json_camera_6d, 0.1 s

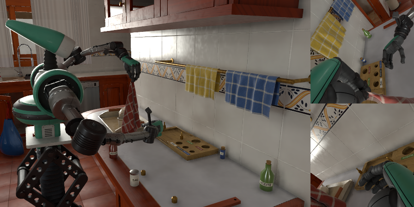R -35 106 1342, -51 -1 86, 86 -11 50, 46, tips 15 16 124, 21 77 125, 4 78 125, -13 78 122, -27 80 109. L -125 -134 1447, 13 97 22, -77 -4 63, 0, tips 15 -47 123, 22 -52 126, 5 -49 125, -12 -47 122, -28 -49 109. Base. Camera 591, -1 -97 -23
{"right": {"position": [-0.035, 0.106, 1.342], "rotation": [-0.087, -0.994, -0.067, 0.857, -0.109, 0.504], "gripper": 0.046, "thumb": [0.015, 0.016, 0.124], "index": [0.021, 0.077, 0.125], "middle": [0.004, 0.078, 0.125], "ring": [-0.013, 0.078, 0.122], "little": [-0.027, 0.080, 0.109]}, "left": {"position": [-0.125, -0.134, 1.447], "rotation": [-0.623, 0.249, -0.741, -0.772, -0.041, 0.635], "gripper": 0.000, "thumb": [0.015, -0.047, 0.123], "index": [0.022, -0.052, 0.126], "middle": [0.005, -0.049, 0.125], "ring": [-0.012, -0.047, 0.122], "little": [-0.028, -0.049, 0.109]}, "base": [0.000, 0.000, 0.000]}

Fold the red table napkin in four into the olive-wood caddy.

{"right": {"position": [-0.035, 0.106, 1.342], "rotation": [-0.087, -0.994, -0.067, 0.857, -0.108, 0.504], "gripper": 0.046, "thumb": [0.015, 0.017, 0.124], "index": [0.021, 0.077, 0.125], "middle": [0.004, 0.077, 0.125], "ring": [-0.013, 0.078, 0.122], "little": [-0.027, 0.080, 0.109]}, "left": {"position": [-0.129, -0.139, 1.445], "rotation": [-0.707, 0.221, -0.672, -0.701, -0.091, 0.707], "gripper": 0.001, "thumb": [0.020, -0.080, 0.102], "index": [0.019, -0.027, 0.114], "middle": [0.005, -0.038, 0.119], "ring": [-0.012, -0.048, 0.122], "little": [-0.028, -0.050, 0.109]}, "base": [0.000, 0.000, 0.000]}
